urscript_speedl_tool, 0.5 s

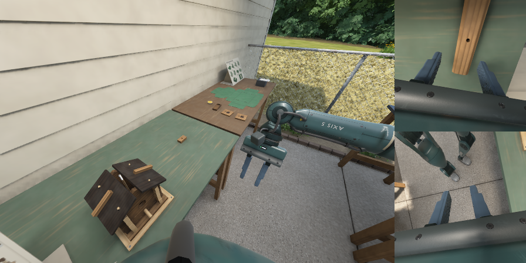R 164 365 233, -29 86 -41, -81 0 59, 34. L -758 502 -42, 1 100 4, -76 3 -65, 64. Base. Head -5 38. Camera 589, 0 62 79, 100 0 0

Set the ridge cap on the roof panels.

speedl(in_tool([0.000, 0.000, 0.000, 0.00, 0.00, 0.00]), a=5) # right
rq_move(176) # right
speedl(in_tool([0.009, 0.014, 0.012, -0.05, 0.02, -0.06]), a=5) # left
rq_move(107) # left
set_base([0.000, 0.000, 0.000])
set_head([0.00, 0.00])
